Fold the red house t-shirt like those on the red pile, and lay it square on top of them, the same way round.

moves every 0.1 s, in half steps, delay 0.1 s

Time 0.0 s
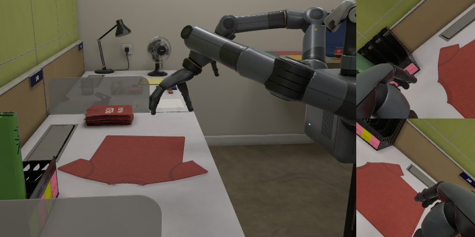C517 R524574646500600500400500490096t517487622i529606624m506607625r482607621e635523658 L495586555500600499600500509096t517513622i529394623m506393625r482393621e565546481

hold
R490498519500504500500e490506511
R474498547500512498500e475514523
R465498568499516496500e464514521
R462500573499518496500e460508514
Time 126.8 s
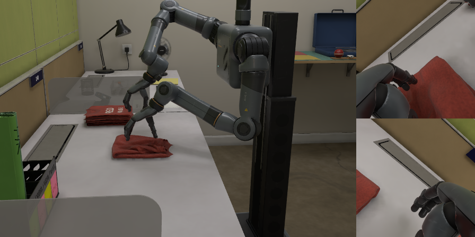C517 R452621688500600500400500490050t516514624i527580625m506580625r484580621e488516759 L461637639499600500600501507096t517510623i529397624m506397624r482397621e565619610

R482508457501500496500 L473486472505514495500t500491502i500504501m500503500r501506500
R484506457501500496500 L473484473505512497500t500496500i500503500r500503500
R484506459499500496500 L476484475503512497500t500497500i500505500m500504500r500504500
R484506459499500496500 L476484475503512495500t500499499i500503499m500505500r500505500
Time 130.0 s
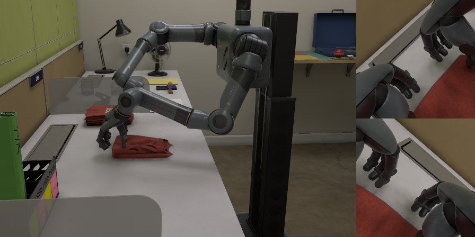C517 R433642654511599501401511490051t516513624i527581625m506581625r484581621e477540726 L437643626513599508596490475053t517488624i527419625m506419625r484419621e539611602

R500518500 L500518500
R502516500 L500516500
R502516500 L500516500
R500516500 L500518500
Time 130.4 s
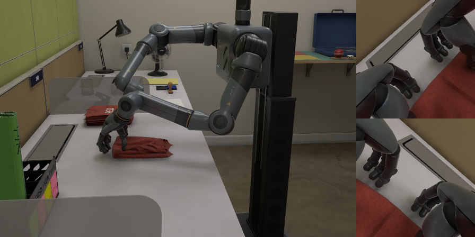C517 R433646654511599501401511491051t516513624i527581625m506581625r484581621e477543725 L437647626513599508596490475053t517488624i527419625m506419625r484419621e540612602

R498518500 L500518500
R500516500 L500514500
Rt501499500 L500508500
R500502502
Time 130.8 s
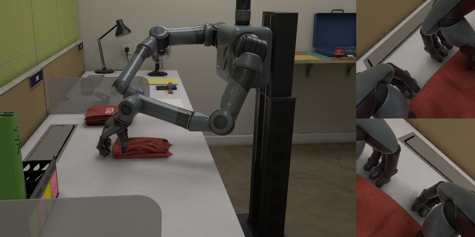C517 R433649654511599501401511490052t516513624i527581625m506581625r484581621e477545724 L436650626512599508596490475053t517488624i527419625m506419625r484419621e540612603

hold
Lt500499500
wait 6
Rt500499500
Lt500499499
hold
hold
hold
Lt501499500
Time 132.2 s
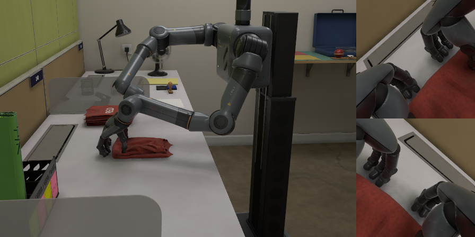C517 R433649655511599501401511491052t517512623i527581625m506581625r484581621e477545724 L436650626512599508596490475052t517488623i527419625m506419625r484419621e540612603

hold
Rt499500500 Lt501499501
Lt500499501
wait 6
Rt501500500
hold
Lm500499500
R500502500t500501500i500499500m500499500r500497500 L502504500i500501500m500501500r500503500
R502502500t500507500i500496500m500497500r501494500 L504504499t500493500i500504500m500502500r501506500
R504502499t500504500m500496500r500496500 L506504499t501487499i499507500m500504500
R504502499t500505500m500498500r500496500 L506504499t501480497i499511499m500506499
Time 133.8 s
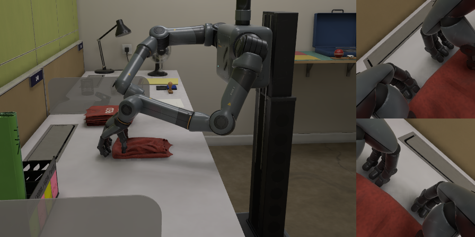C517 R434649655511599501401511491048t517515623i526579625m506580625r485577621e477545724 L437650626512599508596490475048t517485624i526421625m506420624r485423621e541612603

R504502501t501500500m500498500r500499500 L504504499t501483497i499510499m500507499r500504500
Rt500501500i500499500r500497500 L504504499t501483496i499511498m500508499r501506500
R502504501t501507499i500496499m500497499r500496500 L503504497t501488497i499509498m500508499r501507500
R504504501t500503500i500496500m500496500r500497500 L503502497t500493499i500506499r501506500
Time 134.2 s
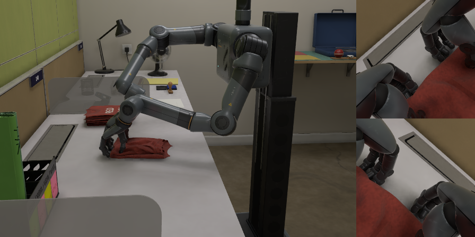C517 R435649655511599501401511491043t517517623i526577625m506577625r485574621e477545724 L438650626513599508596490475020t518467621i525433623m506428623r485428621e542613602

R504502501t500504500i500496500m500495500r500497500 L504502499t500497500m500504500r500505500
R502502500t500503501i500497501m500495501 L504502499t499501501i500500501r500504500
R504504499t500503501i500496501m500495500r500496500 L503504497t500499500i500502500m500503500r500504500
R504504501t500504500i500496500m500496500 L505504497t500500501i500502500m500503500r500504500
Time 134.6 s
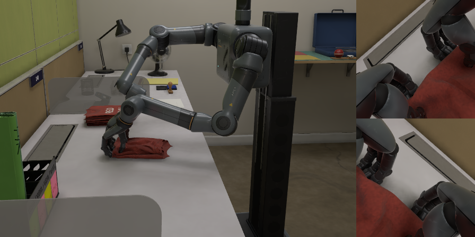C517 R436649655511599501401511491034t517521623i526572625m506572625r485571621e477545724 L439650626512599508596490475014t518464621i525435624m506432623r486434621e543613602

R504504501t500505500i499494500m500495500r500496500 L506504499t500496499i500505499m500504500
R504506501t500502500i500497500m500499500r500496500 L506504499t500493498i499506499m500504500r500503500
R504506501t501509498i500494499m500497499r501494500 L505504497t501489496i499508498m500505499
R504504501t502517496i499490497m500495498r501494500 L505506497t501489497i499508498m500505499r500502500
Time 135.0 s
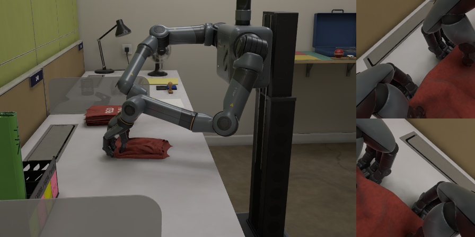C517 R437649655511599500401511491026t516525624i525567625m506567625r486566621e477544725 L440650625512599508596490475009t518462621i525437623m506436624r486438621e543613602

R504506501t502521494i499488496m500493498 L506504499t501490497i499508498m500505499r500502500
R502506501 L506504499t501490497r500502500
R504506501t502513496i499493498m500495499r500498500 L505506497i499509498m500505499r500503500
R504504501r500498500e500492492 Lt501489496
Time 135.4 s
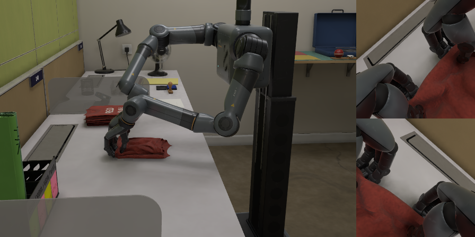C517 R438649655511599500401511491009t517536621i525560623m506563623r486561621e477544725 L441650625512599508596490475006t518460621i525438624m506438624r486440621e545613602

R504506501t502512496i499492498m500495499r500498500e498494492 L505506497i499510497m500505498
R506506501r500498500e500500498 L507506496t501488496m500506498r500502499
Rt501512496i499491498m500495499r500498500 L507506496i499510497
R504506501t501513496m500494498r500498500 L505506497
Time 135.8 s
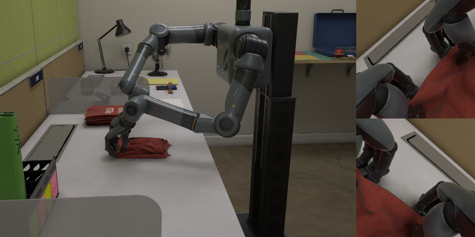C517 R439649655510599500401510490007t517537621i525560623m506562624r486559621e477543724 L442650625512599508596490475005t518460621i525439624m506439624r486442621e545614602

R504506501i499490497r500498500 L505506497r500502500
Rt502514495m500494498r500498500 Lt501487495i499511496m500506498
R502506501r500498500
Ri499489497m500494498
hold
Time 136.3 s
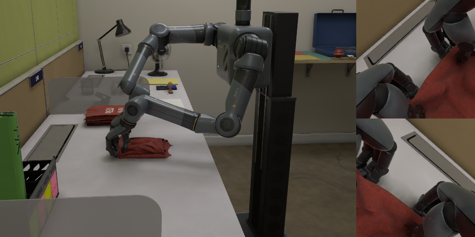C517 R439649655510599500401510491007t517537622i525560624m506561624r487556621e477543724 L442650625512599508596490475005t518460621i525439624m506439624r487443621e546614601

Rm500494498
Rt502515495i499489496m500493498r500498500
hold
Rt502516495i499489496
hold
Rm500493498
Rt502517494i499488496r500499499
hold
Rr500498499
Rm500492497
hold
Rr500499500
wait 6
R502506501
R504500501 L503500497
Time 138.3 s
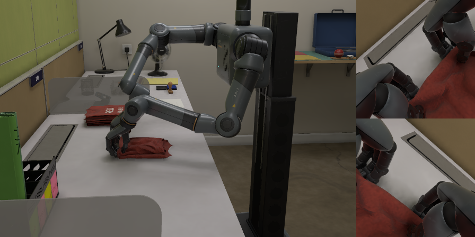C517 R439649655510599500401510491006t517537623i525559625m506560625r487553621e477543724 L442650625512599508596490475005t518460621i525439624m506439624r487443621e546614601

R504492501 L506492499
R504486501t502518493 L506486499
R504482501 L504482499
R502482501 L504480499
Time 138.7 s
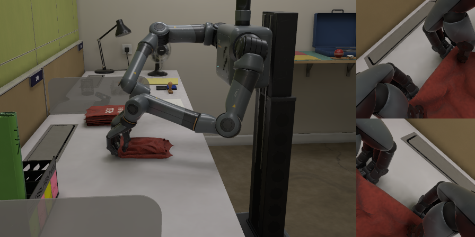C517 R440647655511599501401511491005t517537622i524558624m506559625r487553621e477541725 L443648625512599508596490475005t518460621i525439624m506439624r487443621e546614601

R502482501 L504482499
R502482501 L502482500
R504482501 L504482499r500501500
R504480499i499488495r500499500 L504482501
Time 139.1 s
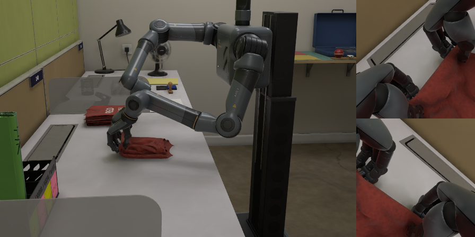C517 R441643655511599501401511491005t517537622i524558624m506559625r487553621e477538726 L444644625512599508596490475005t518460621i525439624m506440624r487443621e546614601

R502482500 L504482501
R502490501
Ri499488496
R500500500 L500500500
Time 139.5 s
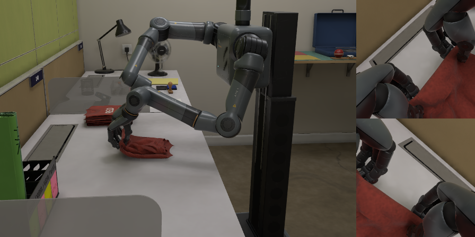C517 R441640655510599501401510490005t517537622i524558624m506559625r487553621e477536727 L444641625512599508596490475005t518460621i525439624m506440624r487444621e546614600

hold
hold
hold
hold
hold
hold
L500500500
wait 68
R504484501500500502500 L504484501500500502500
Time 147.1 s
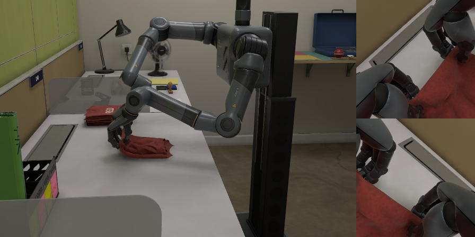C517 R441640655511599501401511491005t517537623i524557625m506559625r487552621e477536727 L444641625512599508596490475005t518460621i525439624m506440624r487444621e546614600

R509468502501500504500 L509468502
R513462501499500504500 L513460501501500504500
R513462501499500504500 L513460501501500506500
R511462502499500504500 L510462500
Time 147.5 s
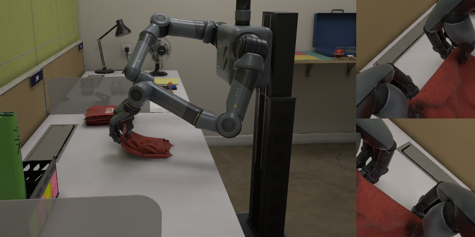C517 R443633655508600500401508490005t517537623i524557625m506559625r487552621e478532728 L446634625510599508597492475004t518460621i525439624m506440624r487444621e547614600

R509464502501500504500 L510464500501500504500
R511464502501500504500 L511464502501500504500
R513462501499500506500 L513462501501500504500
R513460501499500506500 L513460501501500506500
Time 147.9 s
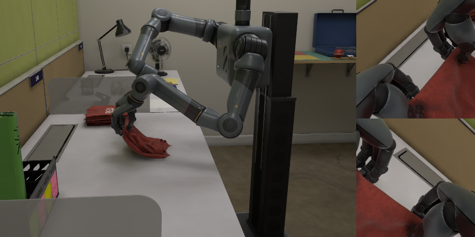C517 R445625656504600500401504491005t517537623i524558625m506559625r487552621e479526730 L448626625507599509597496475004t518460621i525439624m506440624r487444621e548614599

R513462503500500508500 L513462503502500508500
R512460505500500508500 L513462503502500510500
R511460504500500508500 L513460503502500510500
R513460503500500508500 L513460503502502508500
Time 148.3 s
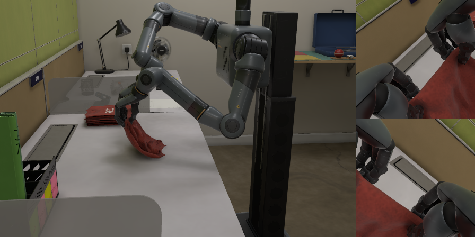C517 R448617656498600500400498490005t517537622i524558625m506559625r487552621e481519732 L451617626500599511597503475004t518460621i525439624m506440624r487444621e549614599

R513460503500500508500 L511460504502502508500
R513462503500500508500 L511460504502500508500
R511462504498500511500 L513460503502500508500
R510462506498500511500 L509462504502500510500
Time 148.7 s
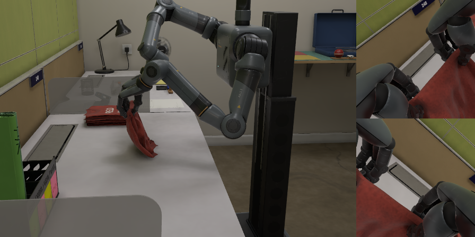C517 R450608657491600499401491491005t517537622i524558625m506559625r487552621e483513734 L453609626494599512596509475004t518460621i525439624m506439624r487444621e550614598

R508464506500500508500m500492497 L505466505504500509500
R503466505500500510500 L503466505504500509500
R503468505500500510500 L503466505502500510500
R503466505498500511500r500499500 L503466505502500510500
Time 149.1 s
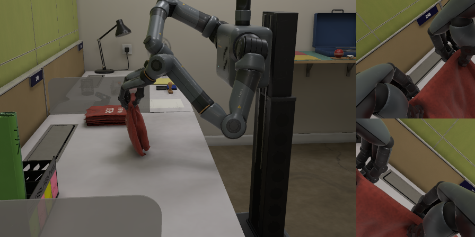C517 R451600658484599498402483490005t517537622i524558625m506559625r487552621e486508736 L454601628487598514596516475004t518460621i525439624m506439624r487444621e550614599

R504466507498500511500 L506466507502500510500
R504466507498500511500t502518493 L506466507502500510500
R504466507500500510500 L504466507502500510500
R498466511500500508500e517476510 L498466509502500510500
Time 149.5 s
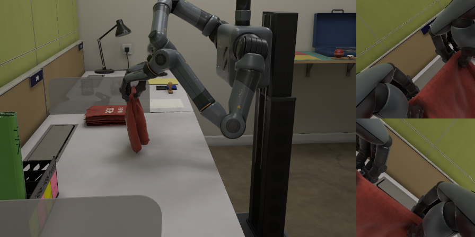C517 R452593660476597497403476491005t517537622i524558625m506559625r487552621e488504738 L455593629480597516594524476004t518460621i525439624m506439624r487444621e550614599

R493466514500500508500 L493466514502500510500
R492466516500500508500 L492466516502500508500
R490466517500500508500i499487495 L492466516502500508500
R492468516500500508500 L492466516502500508500
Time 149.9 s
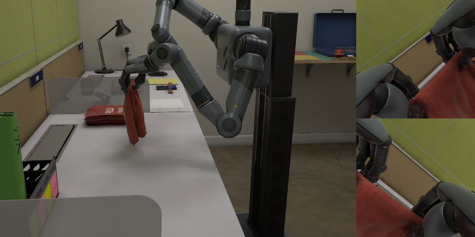C517 R450585663470595497405470491005t517537622i524558625m506559625r487552621e492499741 L453586632473595518592530476004t518460621i525439624m506439624r487444621e546614600

R492468516498500509500 L492466516502500508500
R492466516498500509500 L491466514502500508500
R494468516499500506500 L491470514502500508500
R494480510 L496480509
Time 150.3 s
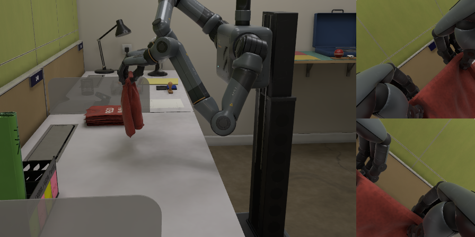C517 R448578666464593496407464491005t517537622i524558625m506559625r487552621e495497746 L451578635468593519590536477004t518460621i525439624m506439624r487444621e541612601

R497494503500500502500
R500500500
hold
L500500500
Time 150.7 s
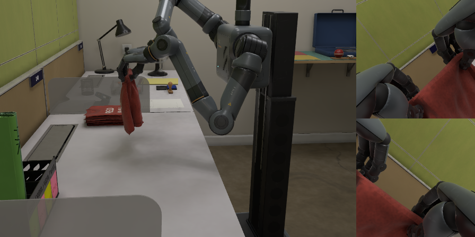C517 R448576667463593496408463491005t517537622i524558625m506559625r487552621e496496748 L451577636467592519590537477004t518460621i525439624m506439624r487444621e540611601

hold
hold
hold
hold
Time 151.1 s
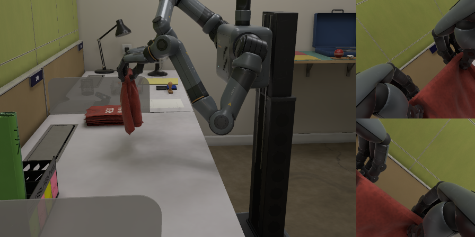C517 R448576667463593496408463491005t517537622i524558625m506559625r487552621e496496748 L451577636467592519590537477004t518460621i525439624m506439624r487444621e540611601

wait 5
B500500499
B503500491
B508500475
L497500503 B513499456
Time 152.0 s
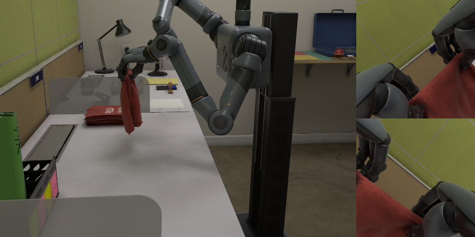C517 R447576669463593497408462492005t517537622i524558625m506559625r487552621e496496748 L450577638467592520589538476004t518460621i525439624m506439624r487444621e539611601

R495502505 B517499442
L496500507500502500500 B519499439
R499500504 B517499444
B514499454
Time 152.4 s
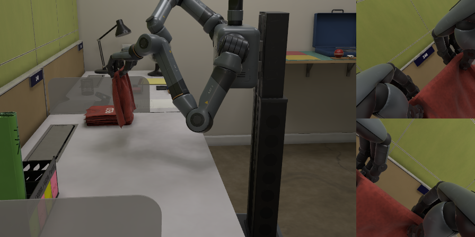C517 R439576691463593503408463508005t517537622i524558625m506559625r487552621e501496760 L436577661471592525584537460004t518460621i525439624m506439624r487444621e520611608

L505498495 B509500471
hold
R503498495 L503498493500498500500
hold
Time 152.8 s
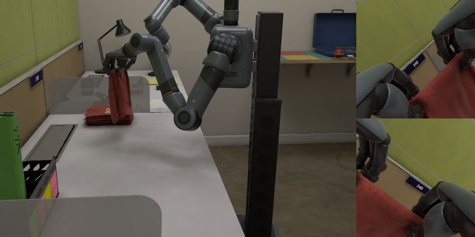C517 R437576701463593506408463514005t517537622i524558625m506559625r487552621e505496767 L432577671473592527581537454004t518460621i525439624m506439624r487444621e509611614

hold
hold
hold
hold
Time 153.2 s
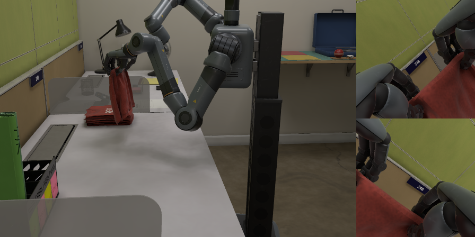C517 R437576700463593506408463514005t517537622i524558625m506559625r487552621e505496766 L432577669472592527581537455004t518460621i525439624m506439624r487444621e510611613

L502500500
hold
R500500500
hold
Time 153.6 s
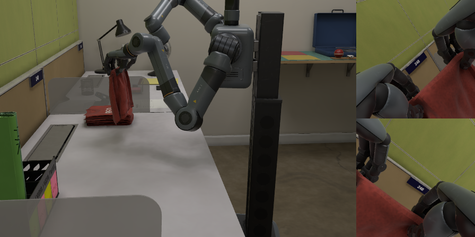C517 R437576700463593506408463514005t517537622i524558625m506559625r487552621e505496766 L433577669472592527581537455004t518460621i525439624m506439624r487444621e510611613

hold
hold
hold
hold
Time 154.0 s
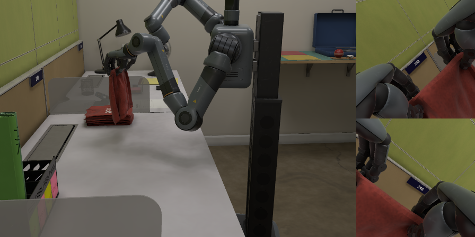C517 R437576700463593506408463514005t517537622i524558625m506559625r487552621e505496766 L432577670472592527581537455004t518460621i525439624m506439624r487444621e510611613

hold
hold
hold
hold
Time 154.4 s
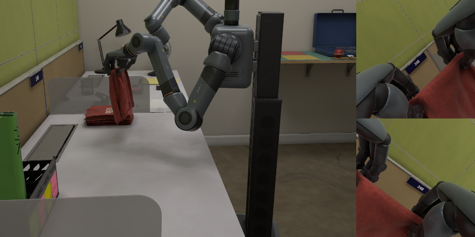C517 R437576700463593506408463514005t517537622i524558625m506559625r487552621e505496766 L432577670473592527581537455004t518460621i525439624m506439624r487444621e510611613

hold
hold
hold
hold
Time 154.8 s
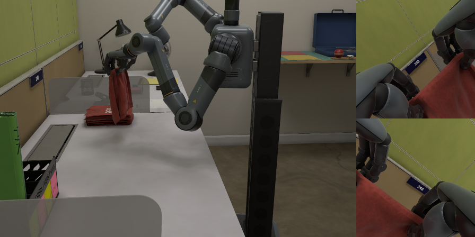C517 R437576700463593506408463514005t517537622i524558625m506559625r487552621e505496766 L432577670473592527581537455004t518460621i525439624m506439624r487444621e510611613

hold
hold
hold
hold
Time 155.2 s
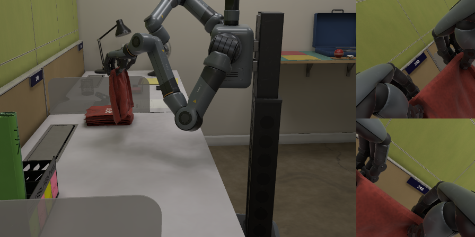C517 R437576700463593506408463514005t517537622i524558625m506559625r487552621e505496766 L432577670473592527581537455004t518460621i525439624m506439624r487444621e510611613

hold
hold
hold
hold
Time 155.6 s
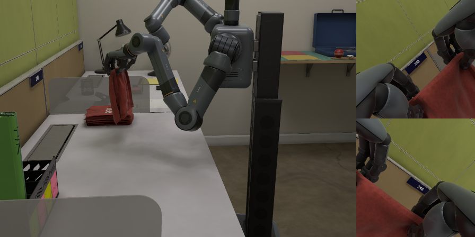C517 R437576700463593506408463514005t517537622i524558625m506559625r487552621e505496766 L432577670472592527581537455004t518460621i525439624m506439624r487444621e510611613

hold
hold
hold
hold
R477496524500498502500 L476496522500498502500
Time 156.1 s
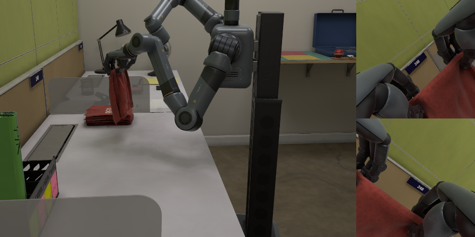C517 R437576700463593506408463514005t517537622i524558625m506559625r487552621e505496766 L432577670472592527581537455004t518460621i525439624m506439624r487444621e510611613

R451494546501496504500 L455494544501496504500
R440496558499496504500 L446494556501496504500
R440496558 L446494556503496503500
R441494553501496504500 L447492552503496503500
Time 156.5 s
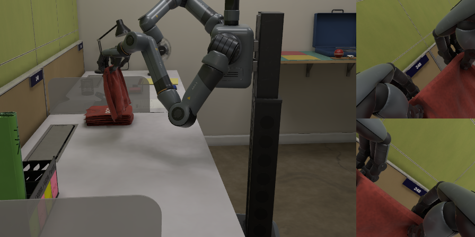C517 R427575710461592505409461512005t517537622i524558625m506559625r487552621e507498772 L423576679470592527582539457004t518460621i525439624m506439624r487444621e504609617

R444492550501496506500 L448492547503496503500
R445494552499496504500 L448494549503496503500e464476523
R441494553499496504500 L447494552501496506500e461468507
R441494553501496504500 L445492552501496506500e462466511
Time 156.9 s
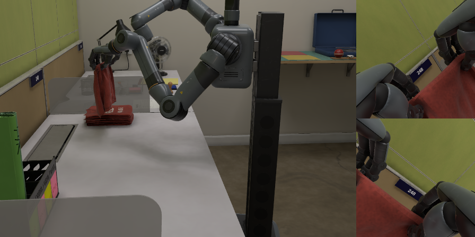C517 R414574721458591504410458509005t517537622i524558625m506559625r487552621e509502778 L411574690468591527582541460004t518460621i525439624m506439624r487444621e496604624

R443494553501496504500 L446492550503496505500e466468522
R443494555499496506500 L447494552503496503500e462462515
R445494554 L448494551503496503500e462460515
R451496546501498504500 L453496544503496505500e475470523
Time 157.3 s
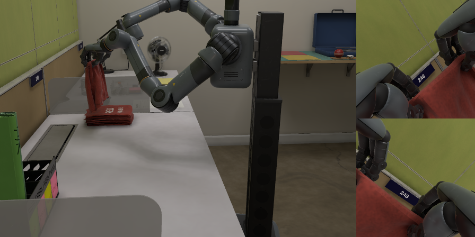C517 R401573733456590503411455506005t517537622i524558625m506559625r487552621e509504781 L399573702464589527582544463004t518460621i525439624m506439624r487444621e487595627

R456498539501496506500 L460498538503496505500e483478525
R459500536499496506500 L463498535503496505500e481474517
R461500536499496506500 L463498535503496505500e478470511
R460500538499496506500 L463500534501496506500e481470515
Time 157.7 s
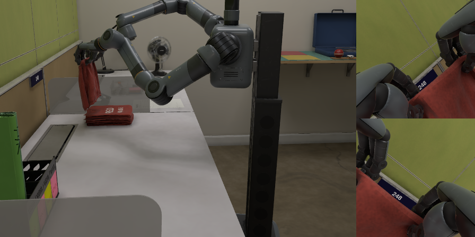C517 R391572742452588502412452504005t517537622i524558625m506559625r487552621e507507781 L390573711461588528581547466004t518460621i525439624m506439624r487444621e482589632

R460498538499496506500 L463502535501496506500e481468517
R460498538 L463500535503496505500e479464515
R459500536501498504500 L463500534503496505500e479460515
R459500536501496506500 L463500534503496505500e480458519
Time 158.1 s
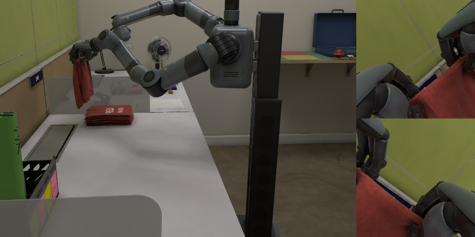C517 R382573750450586501414450502005t517537622i524558625m506559625r487552621e504510780 L382573719457586527581550469004t518460621i525439624m506439624r487444621e477581635

R461502536499496506500 L463500534503496503500e483456523
R464508531 L467506526502496501500e487462522
R468514522500498500500 L470514520e495474522
R471518515e466492444 L473518515500498502500
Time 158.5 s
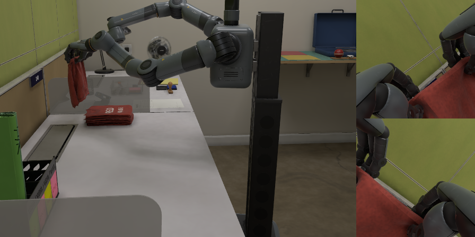C517 R374574757448585499415448500005t517537622i524558625m506559625r487552621e499512776 L374574726454585527580552472004t518460621i525439624m506439624r487444621e473572640

R471516515500498502500e462490427 L473518515
R469512518 L473518515
R470512520 L475520516502498500500
R483526514e485532497 L486526510
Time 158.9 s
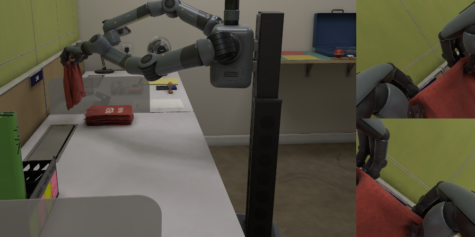C517 R367578760447585499415447498005t517537622i524558625m506559625r487552621e492511762 L368578730454585527580553472004t518460621i525439624m506439624r487444621e473567648

R496532507 L497532503
R501532504 L500536500
R500532500 L500534500
R500534500 L501534498
